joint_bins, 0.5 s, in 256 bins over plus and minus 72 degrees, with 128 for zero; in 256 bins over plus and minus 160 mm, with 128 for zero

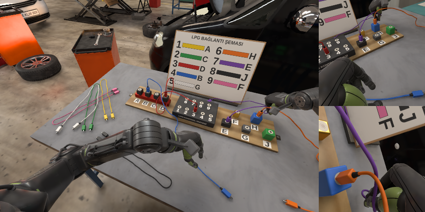R joints 86 47 -105 60 81 -33 -8, 667 -401 867, 14 -31 -94, 91 41 0, 0, tips 15 44 125, 17 53 126, 6 45 63, -10 43 56, -22 42 51. L joints 36 23 -55 132 36 -81 64, 329 -61 925, -21 -46 -86, -91 41 1, 12, tips 15 -28 124, 15 -65 125, 6 -44 74, -10 -40 66, -21 -39 60. Torso joints 406. Base. Head 12 45. Camera 102 15 1377, 69 15 -71, 21 -98 0

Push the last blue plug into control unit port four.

128 128 128 128 128 128 128 0 128 128 128 128 128 128 128 128 128 128 128 128 128 128 128 122 117 115 112 123 146 120 31 128 128 128 128 128 128 128 128 128 128 128 128 128 128 128 128 128 128 128 128 128
